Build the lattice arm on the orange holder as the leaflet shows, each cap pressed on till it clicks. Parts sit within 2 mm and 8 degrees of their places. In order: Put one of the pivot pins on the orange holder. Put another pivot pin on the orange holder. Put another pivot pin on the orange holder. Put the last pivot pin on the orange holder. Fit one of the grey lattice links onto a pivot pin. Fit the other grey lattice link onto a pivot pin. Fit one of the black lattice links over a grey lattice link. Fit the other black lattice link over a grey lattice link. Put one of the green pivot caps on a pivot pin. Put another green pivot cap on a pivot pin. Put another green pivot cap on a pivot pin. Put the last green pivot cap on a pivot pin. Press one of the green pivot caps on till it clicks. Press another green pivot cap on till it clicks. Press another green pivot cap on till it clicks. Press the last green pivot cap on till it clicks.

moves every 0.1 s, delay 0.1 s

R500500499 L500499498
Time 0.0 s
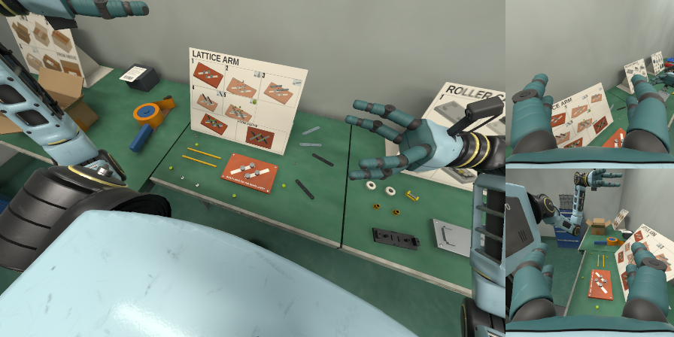C560 R547559298403507523523498597112t519434631i519566631m481566631r481434631e603597221 L450521347585507551552501414112t519566631i519434631m481434631r481566631e406590299 E525560

R500497499 L500496499
R500490499e500491501 L500489499e500490500
R500480498e500481501 L500480499e500481500
R500472498e500473501 L500472498e500473500
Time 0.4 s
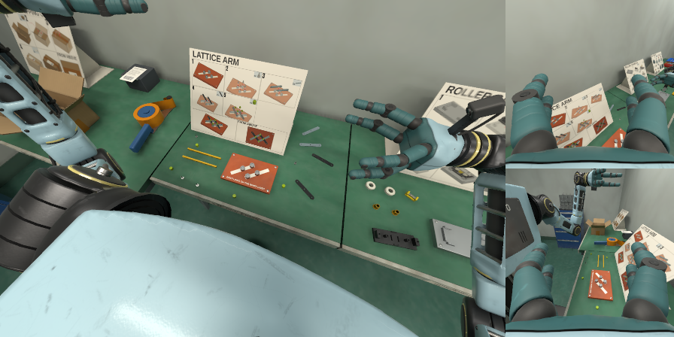C560 R547559298403507523523498597112t519434631i519566631m481566631r481434631e603598222 L450520347585507551551501414112t519566631i519434631m481434631r481566631e405590299 E525560

R500469498e501471501 L500469498e499470500
R501471498e500472501 L501471498e500472500
R501477499e499475499 L501478498e502478499
L501487498
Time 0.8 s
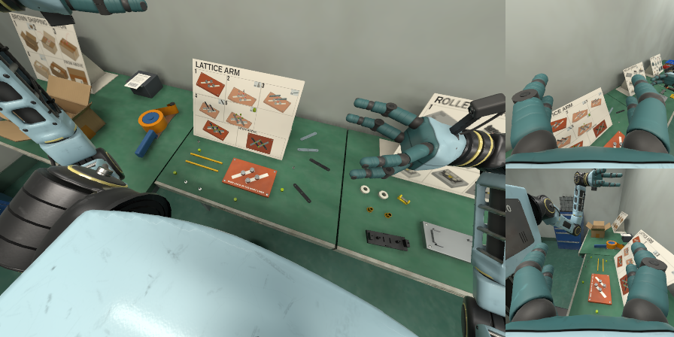C560 R547558298403507523523498597112t519434631i519566631m481566631r481434631e603598222 L450520347585507551551501414112t519566631i519434631m481434631r481566631e405590299 E525560

R500495499
L500498499
hold
hold
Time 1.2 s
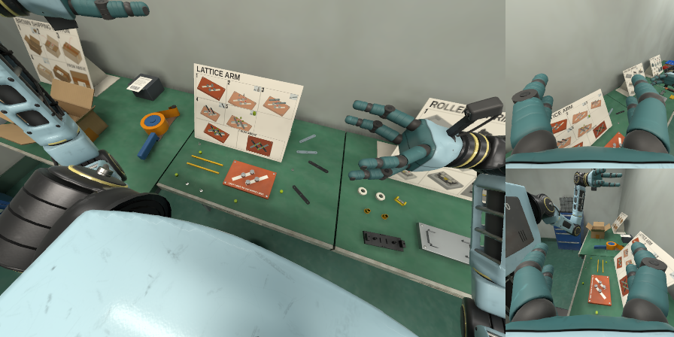C560 R547560298403507523523498597112t519434631i519566631m481566631r481434631e603597221 L450521346585507551552501414112t519566631i519434631m481434631r481566631e406590299 E525560

hold
hold
B500500503
B499499511
B497499522
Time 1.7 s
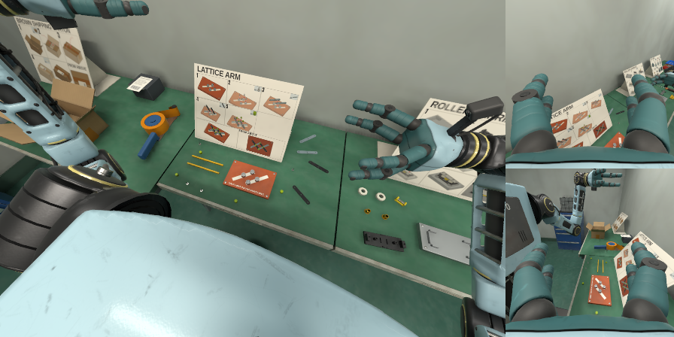C560 R547559298403507523523498597112t519434631i519566631m481566631r481434631e603597221 L450521347585507551551501414112t519566631i519434631m481434631r481566631e406590299 E525560

B496498533
B495497543
B494496552
B493496560
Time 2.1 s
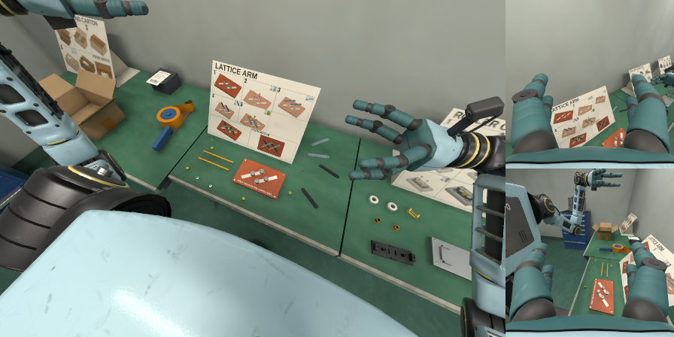C560 R547559298403507523523498597112t519434631i519566631m481566631r481434631e603597220 L450521346585507551552501414112t519566631i519434631m481434631r481566631e407590301 E525560

B493496567
B492496574
B491495579
B490495582
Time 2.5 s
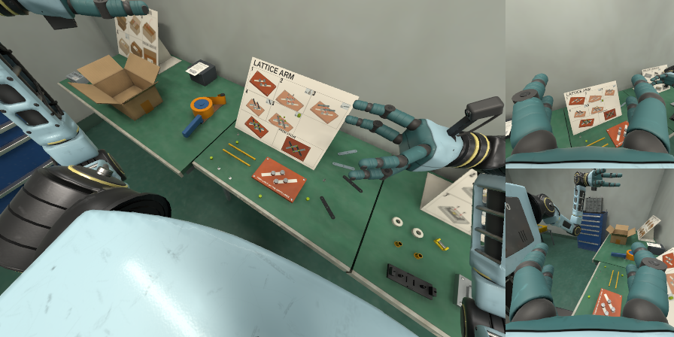C560 R547559298403507523523498597112t519434631i519566631m481566631r481434631e603597219 L450521346585507551551501414112t519566631i519434631m481434631r481566631e408590302 E525560

B490494584
B491494585
B491494584
B491495581
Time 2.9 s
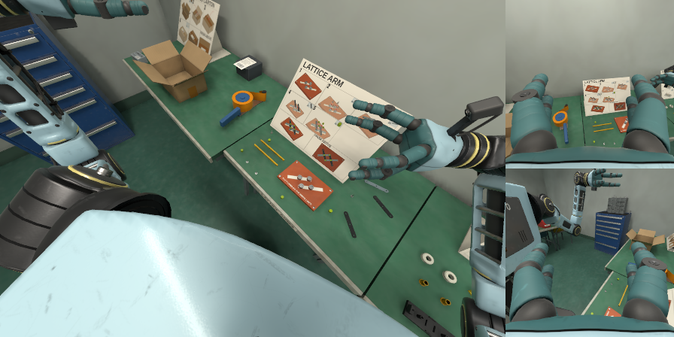C560 R547559298403507523523498597112t519434631i519566631m481566631r481434631e603597219 L450521347585507551551501414112t519566631i519434631m481434631r481566631e408590302 E525560

B491495578
B492495573
B492496567
B493496559
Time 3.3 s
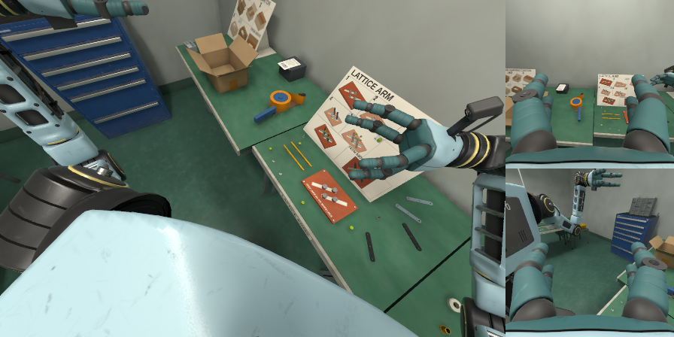C560 R547559298403507523523498597112t519434631i519566631m481566631r481434631e603597219 L450521347585507551551501414112t519566631i519434631m481434631r481566631e408590301 E525560

B494497551
B496497541
B497498531
B498499521
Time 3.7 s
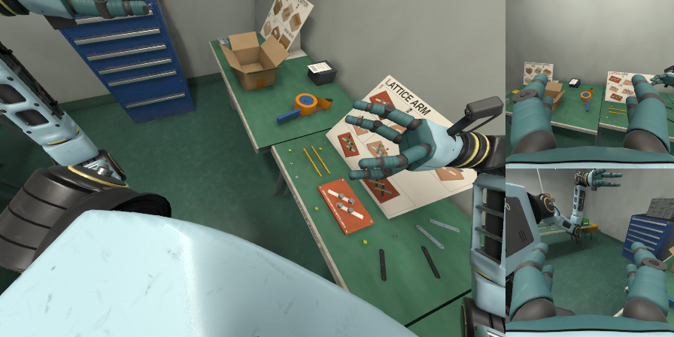C560 R547559298403507523523498597112t519434631i519566631m481566631r481434631e603597221 L450521347585507551551501414112t519566631i519434631m481434631r481566631e407590300 E525560

hold
hold
hold
hold
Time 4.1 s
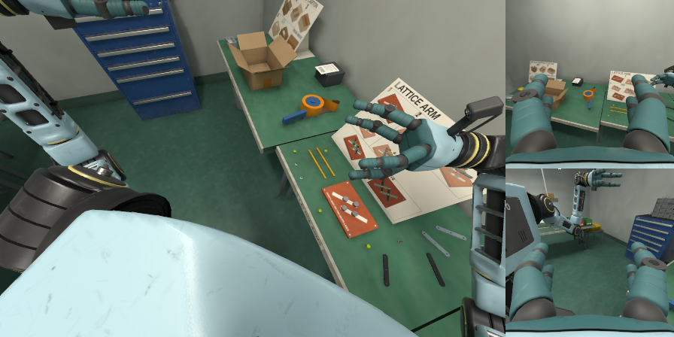C560 R547559298403507523523498597112t519434631i519566631m481566631r481434631e603597221 L450521347585507551552501414112t519566631i519434631m481434631r481566631e406590299 E525560

hold
hold
hold
E488498
E463495
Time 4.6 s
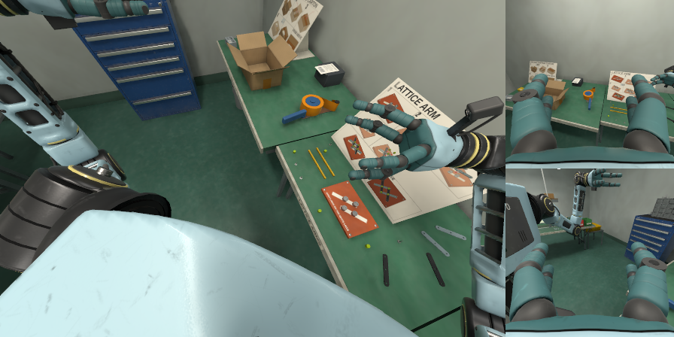C560 R547559298403507523523498597112t519434631i519566631m481566631r481434631e603597221 L450521346585507552552501414112t519566631i519434631m481434631r481566631e405590299 E525560

E429491
E396486
E369483
E354480
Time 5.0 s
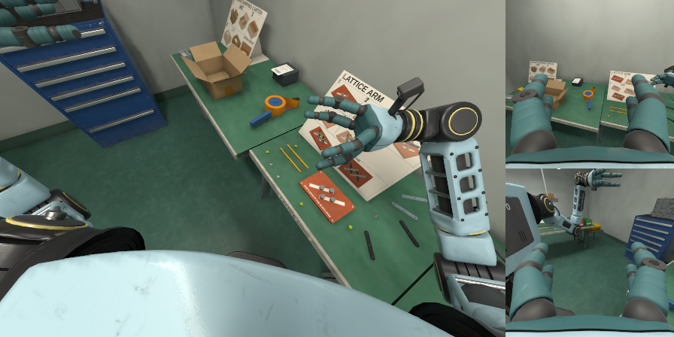C558 R526560309400507494494498600112t519434631i519566631m481566631r481434631e602598251 L419521327567507574574501433112t519566631i519434631m481434631r481566631e390591269 E508557

E351480
E362481
E386485
E420489
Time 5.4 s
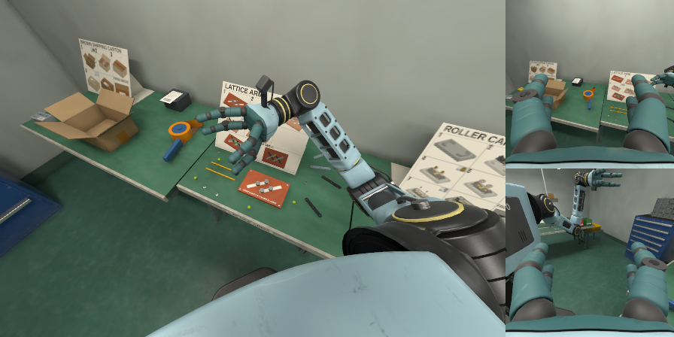C553 R478562310421507439438498579112t519434631i519566631m481566631r481434631e573599305 L379523264513507599599501487112t519566631i519434631m481434631r481566631e389592200 E474553

hold
hold
hold
hold
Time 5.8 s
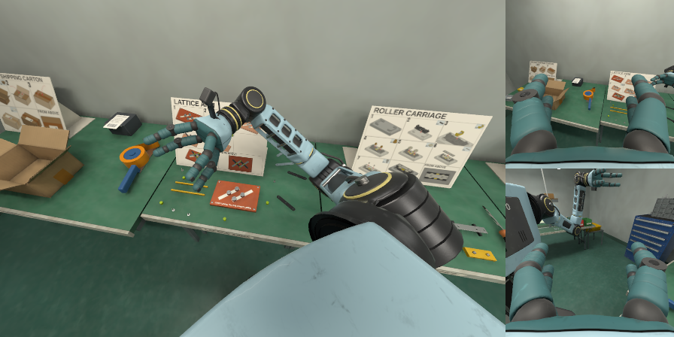C551 R462562303436507424423498564112t519434631i519566631m481566631r481434631e556600319 L375523238492507599600501507112t519566631i519434631m481434631r481566631e398593177 E462551

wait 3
R506505503501503499500t500511500i500490500m500490500r500510500
R512511508502507498500t500512500i500488500m500488500r500512500
R520519515503512497500t500511500i500489500m500489500r500511500
R526525520504516496500t500510499i500490499m500490499r500510499
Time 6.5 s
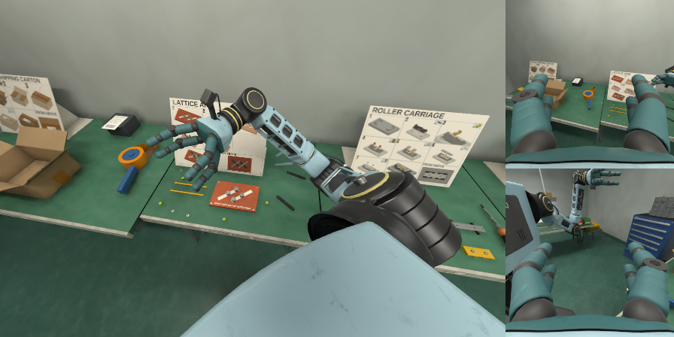C551 R463564304434508425425498566101t519442632i519559632m481559632r481441632e558600318 L375523238492507599600501508112t519566631i519434631m481434631r481566631e398593177 E462551

R531531524505520495500t500511500i500489500m500489500r500511500
R533535526505522493500t500511500i500489500m500489500r500511500
R535537527505523492500t500512500i500488500m500488500r500512500
R535538527505523492500t500512500i500489500m500489500r500511500
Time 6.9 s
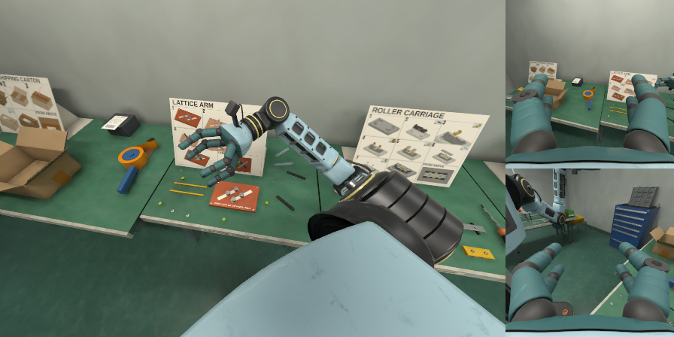C551 R471573312421515441440498580076t519455631i519547631m481547631r481453631e574599310 L375523238492507599600501508112t519566631i519434631m481434631r481566631e398593177 E462551

R535538528504523491500t500511500i500489500m500489500r500511500
R535539528504524491500t500512500i500489500m500489500r500511500
R535539528503524491500t500512500i500488500m500488500r500512500
R535539528503524491500t500505500i500488500m500488500r500512500
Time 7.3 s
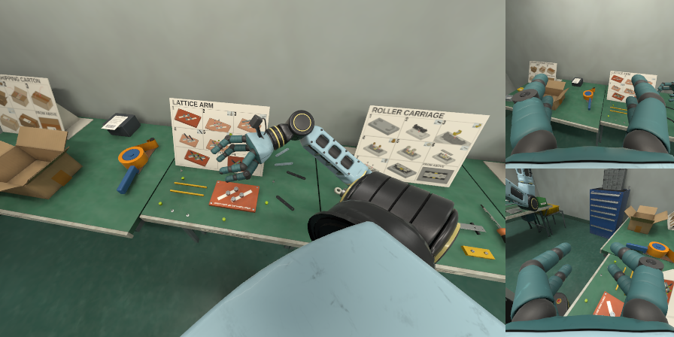C551 R482586322410525465463499593051t519468631i519535631m481535631r481465631e587599295 L375523238492507599600501508112t519566631i519434631m481434631r481566631e398593177 E462551

R534538528502524490500t500505500i500494500m500494500r500506500
R534539528501524490500i500494500m500494500r500506500
R534539528500525490500t500506499i500493498m500493498r500507498
R534540528500525490500t500501499i500498499m500498499r500502499
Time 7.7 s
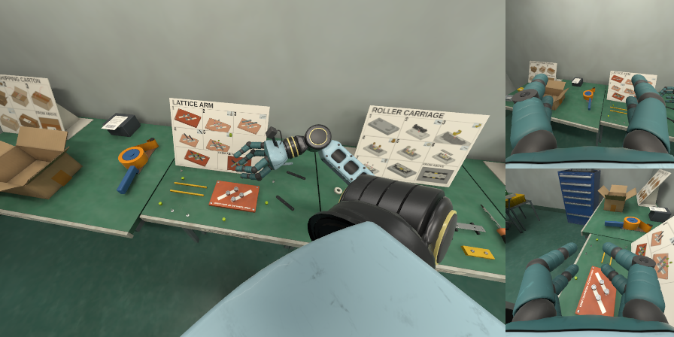C551 R493598331407535490489499599033t519476631i519525632m481525632r481475632e592599280 L375523238492507599600501508112t519566631i519434631m481434631r481566631e398593177 E462551

R534540528499525490500i500499500m500499500r500501500
R534540528499524490500t500499500
R533540528498524491500
R532541528497525491500
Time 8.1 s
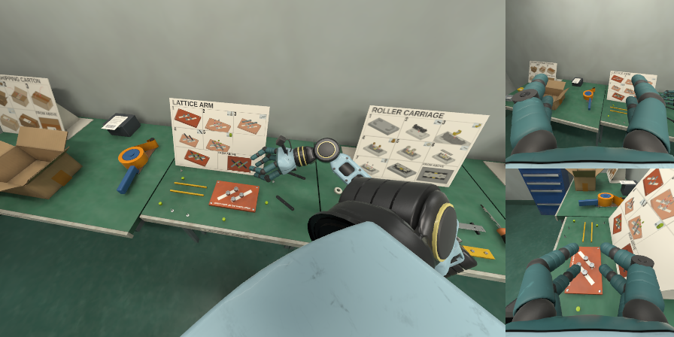C551 R504612341412545515517500599029t519478630i519522631m481522631r481478631e594598269 L375523238492507599600501508112t519566631i519434631m481434631r481566631e398593177 E462551

R531542527497525491500
R530543526496525491500
R528543523496524492500
R524542520495523493500
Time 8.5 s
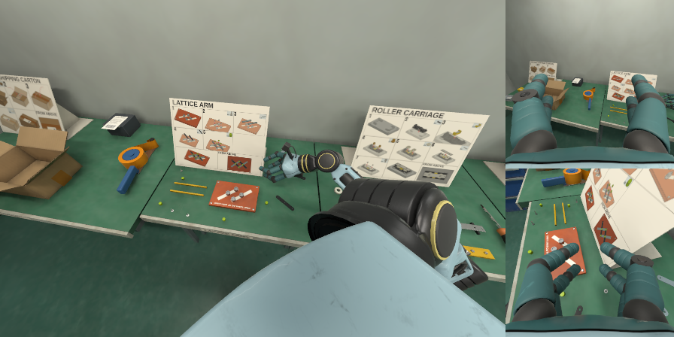C551 R515625351424554536542500591029t519478631i519522631m481522631r481478631e593599264 L375523238492507599600501508112t519566631i519434631m481434631r481566631e398593177 E462551

R517538514496518494500
R510531509497513496500
R505521504498508497500
R502512501
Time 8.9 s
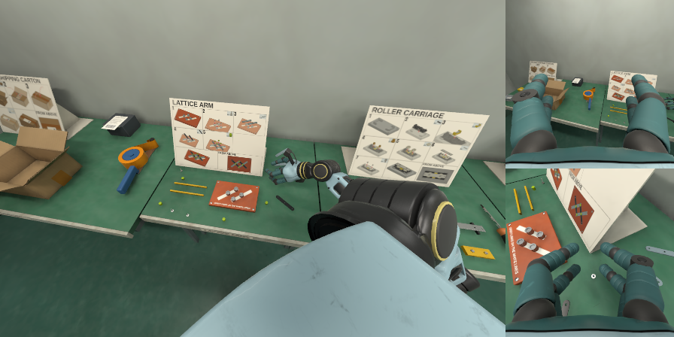C551 R521638356437560548561500579028t519478631i519522631m481522631r481478631e590602261 L375523238492507599600501508112t519566631i519434631m481434631r481566631e398593177 E462551

R501505500
hold
hold
hold
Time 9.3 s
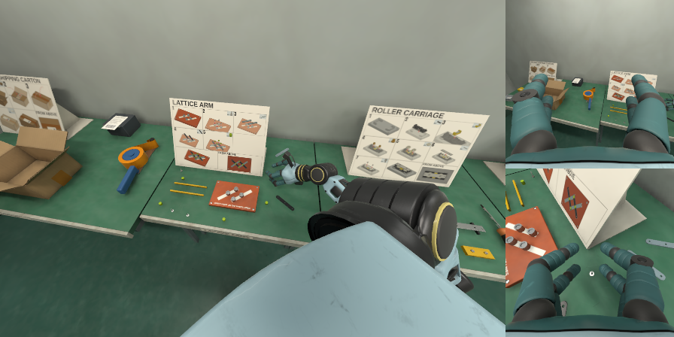C551 R522641357439562550564500577028t519478631i519522631m481522631r481478631e589603261 L375523238492507599600501508112t519566631i519434631m481434631r481566631e398593177 E462551

R501504501t500504501i500494500m500494500r500506500
R502509501
R502515502t500504500i500495500m500495500r500505500
R502519502t500503499i500495499m500495499r500505499
R501520501t500502500i500499500m500499500r500501500
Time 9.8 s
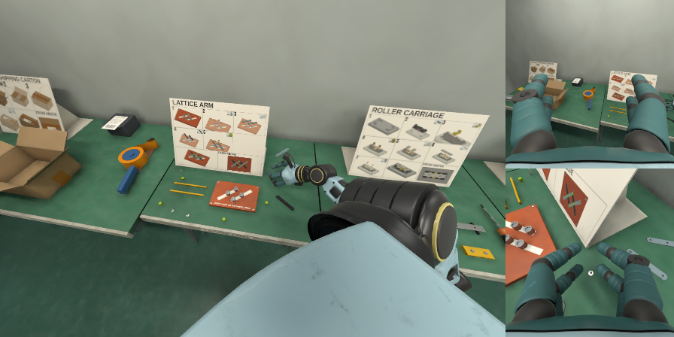C551 R522644357439562550564500577020t519481631i519518631m481518631r481483631e588603261 L375523238492507599600501508112t519566631i519434631m481434631r481566631e398593177 E462551

R501517500t500501500
R501512500r500499500
R501507500
R501503500
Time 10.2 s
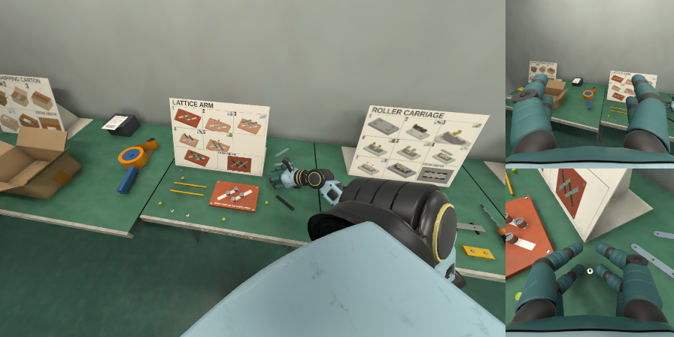C551 R522650358439562550564500577017t519483631i519516631m481516631r481484631e587604261 L375523238492507599600501508112t519566631i519434631m481434631r481566631e398593177 E462551

hold
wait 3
Rt500505500i500495500m500495500r500505500
hold
Rt500505500i500495500m500495500
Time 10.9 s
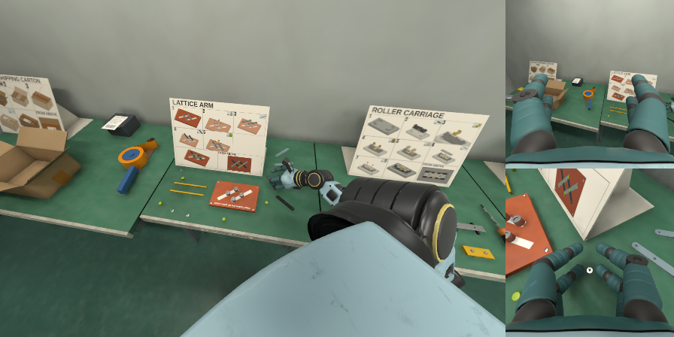C551 R522650358439562550564500577016t519484631i519516631m481516631r481484631e587604262 L375523238492507599600501508112t519566631i519434631m481434631r481566631e398593177 E462551

Rt500505500i500495500m500495500r500505500
Rt500505500i500495500m500495500r500505500
Rt500505500i500495500m500495500r500505500
Rt500505500i500495500m500495500r500505500
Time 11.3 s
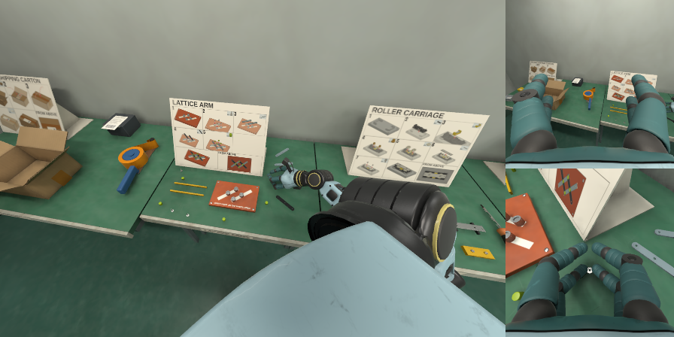C551 R522650358439562550564500577003t519491631i519510631m481510631r481490631e587604262 L375523238492507599600501508112t519566631i519434631m481434631r481566631e398593177 E462551

Rt500501499i500498499m500497499r500502499
R499499499t500504498i500493497m500492497r500507497
R494497497501499501500t500503498i500494497m500493497r500506497
R487494495501497501500t500502499i500496498m500495497r500505498
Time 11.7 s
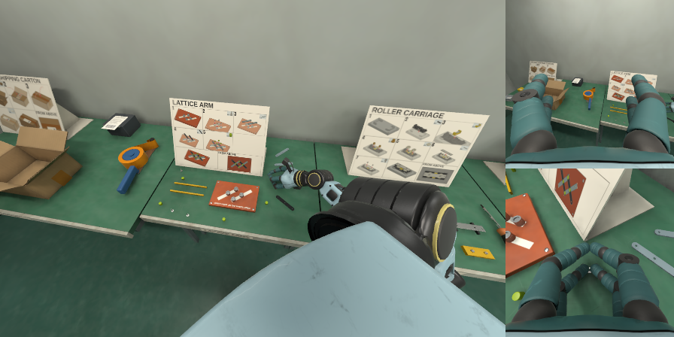C551 R522650358439562550564500577000t519493631i519507631m481508632r481491631e587604262 L375523238492507599600501508112t519566631i519434631m481434631r481566631e398593177 E462551

R477489491500495500500
R467485488500493500500
R457480484500490500500
R448477482500488500500
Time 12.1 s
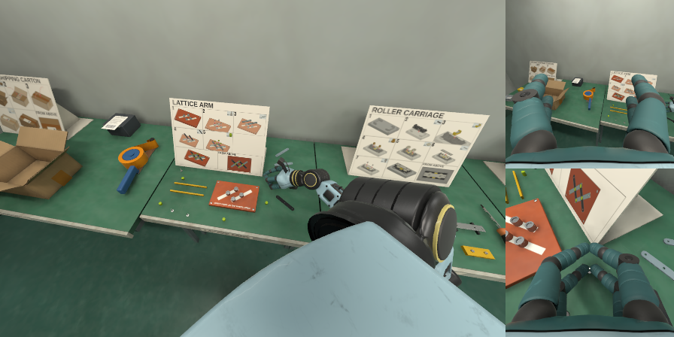C551 R516648355437561547560500580000t519493631i519506631m481508631r481491631e586605262 L375523238492507599600501508112t519566631i519434631m481434631r481566631e398593177 E462551

R442475479500487500500
R439476478500486500500
R438479477500486501500
R438484477500486501500
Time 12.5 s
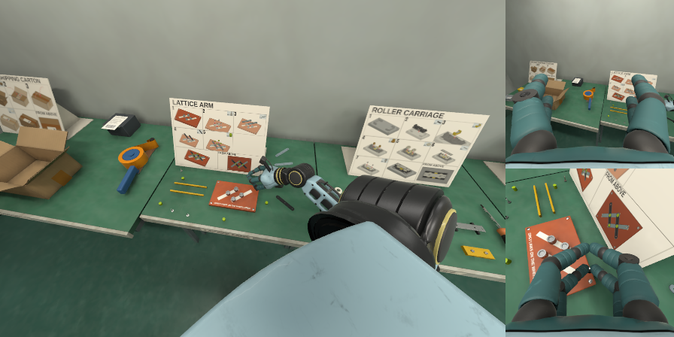C551 R497640349431562539549499587000t519493631i519506631m481508631r481492631e582609267 L375523238492507599600501508112t519566631i519434631m481434631r481566631e398593177 E462551

R443494479500487501500
R451503482500489500500
R466513488500491500500
R481517492500494501500
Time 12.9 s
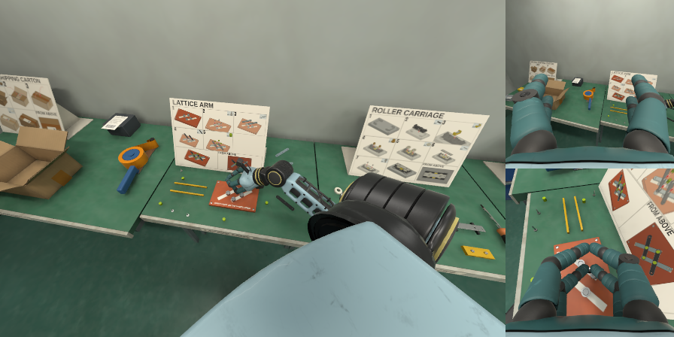C551 R478637342426561529536499593000t519493631i519506631m481508631r481491631e574614275 L375523238492507599600501508112t519566631i519434631m481434631r481566631e398593177 E462551

R492515496500496501500
R498510498
hold
R501503500
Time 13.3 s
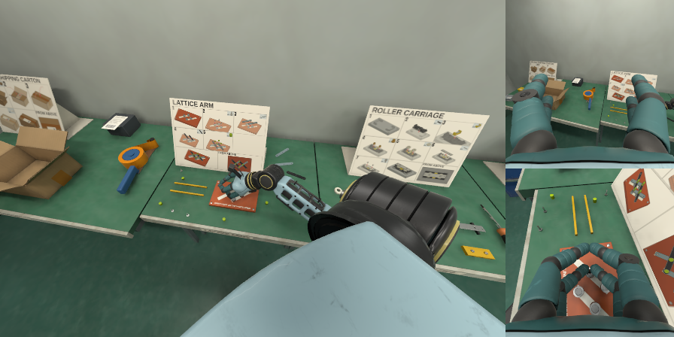C551 R473642340425561524530499595000t519493631i519506631m481508631r481491631e571615276 L375523238492507599600501508112t519566631i519434631m481434631r481566631e398593177 E462551

hold
hold
hold
hold
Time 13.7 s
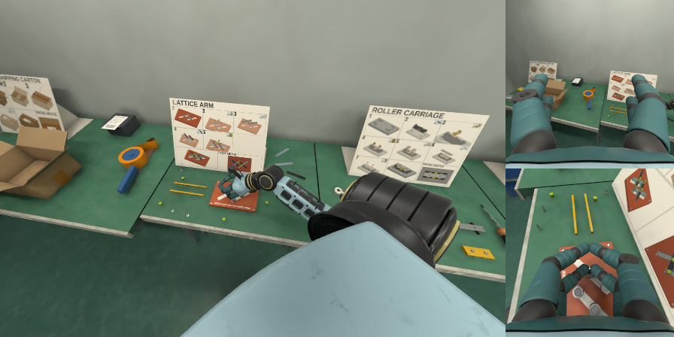C551 R473643340425561524530500595000t519493631i519506631m481508631r481491631e571615277 L375523238492507599600501508112t519566631i519434631m481434631r481566631e398593177 E462551

hold
hold
R502499499
Ri500497498
Rt500501499
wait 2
Rt500502499
hold
R501500500
R502502500
R502503500
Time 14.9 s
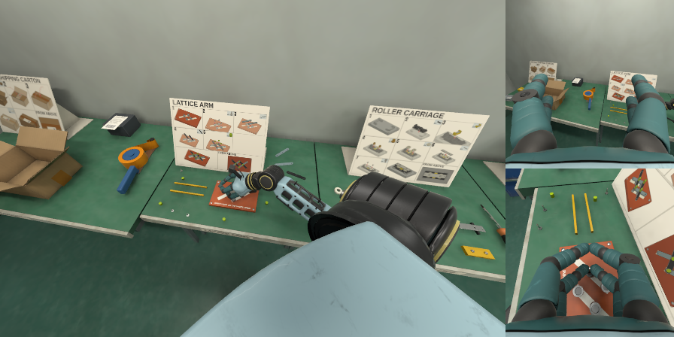C551 R473643340425561524530500595000t519493630i519506630m481508631r481491631e572615276 L375523238492507599600501508112t519566631i519434631m481434631r481566631e398593177 E462551

R502505500
R501505500
R501504500
R501503500
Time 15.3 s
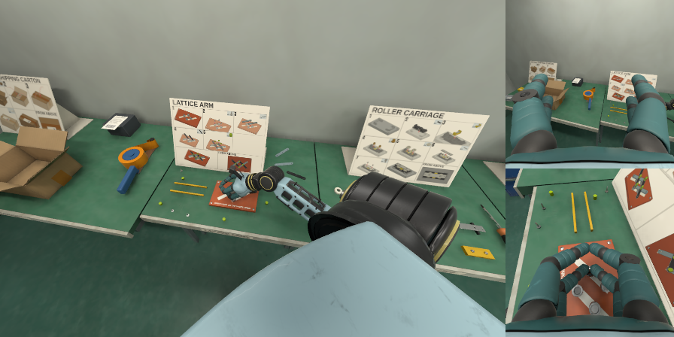C551 R473644340425561524530500595000t519493630i519506630m481508631r481491631e572615276 L375523238492507599600501508112t519566631i519434631m481434631r481566631e398593177 E462551

hold
hold
hold
hold
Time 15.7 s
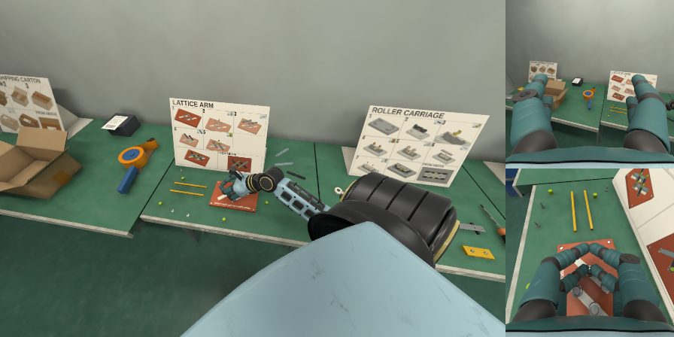C551 R473645341425561524530500595000t519493630i519506630m481508631r481491631e572615276 L375523238492507599600501508112t519566631i519434631m481434631r481566631e398593177 E462551

hold
hold
hold
R501499500499499500500i500497499m500496498r500504498
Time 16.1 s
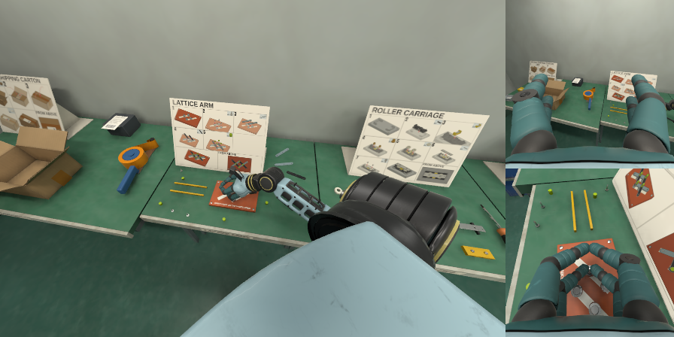C551 R473645341425561524530500595000t519493630i519506630m481508631r481491631e572615276 L375523238492507599600501508112t519566631i519434631m481434631r481566631e398593177 E462551

Rt500497500i500502500m500501499r500499499
R501498500500499500500t500489501i500511501m500509500r500491500
R501497499500499500500t500485501i500515501m500514500r500487500
R501492499i500514501m500513501r500487501
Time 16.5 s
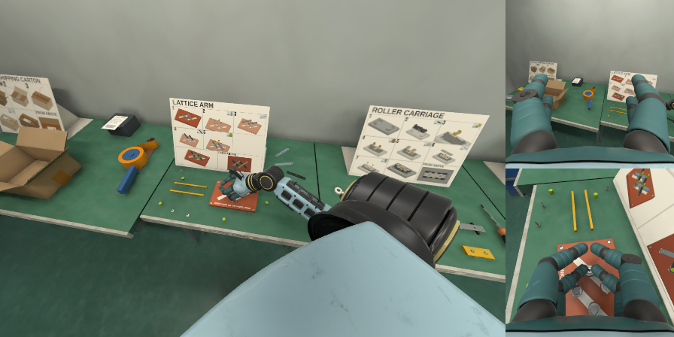C551 R473645341425561523529500596007t519487631i519511631m481511631r481488631e572615277 L375523238492507599600501508112t519566631i519434631m481434631r481566631e398593177 E462551

R500485498r500492500
R494478495m500504500
R486474490500500501500t500499500
R471475482
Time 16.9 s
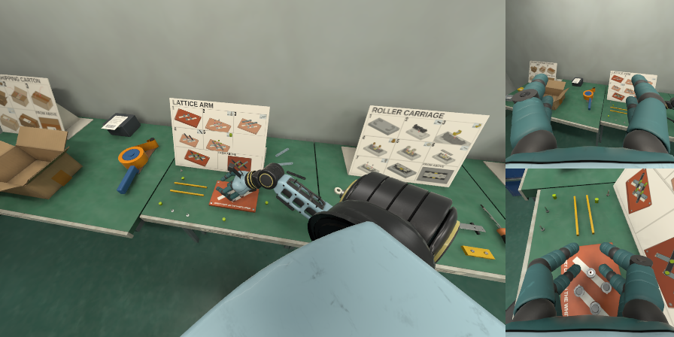C551 R472640340424561523529500596028t519478631i519522631m481522631r481478631e572615278 L375523238492507599600501508112t519566631i519434631m481434631r481566631e398593177 E462551

R459479474501501502500
R450487468
R446492465
R445498464500500502500
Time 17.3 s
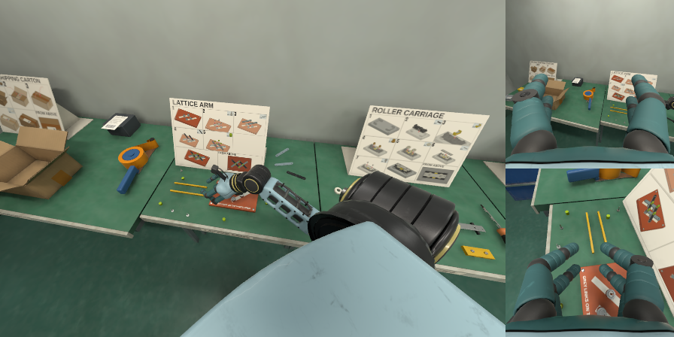C551 R459634332424560524530500595029t519478631i519522631m481522631r481478631e563618276 L375523238492507599600501508112t519566631i519434631m481434631r481566631e398593177 E462551

R446503465500500502500
R453510469500500502500
R462516475
R476520483
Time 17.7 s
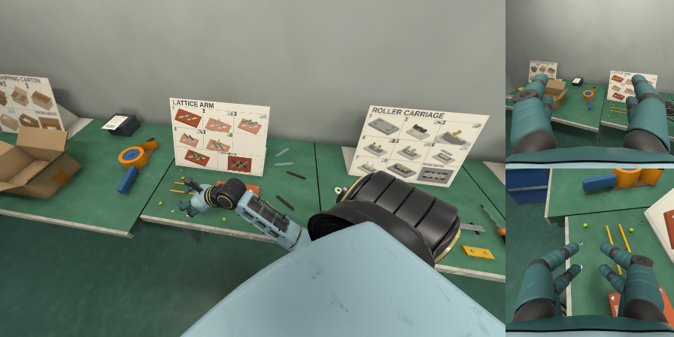C551 R441635321423559524530500595029t519477631i519522631m481522631r481478631e549621271 L375523238492507599600501508112t519566631i519434631m481434631r481566631e398593177 E462551

R487521490501500501500
R496517496
hold
hold
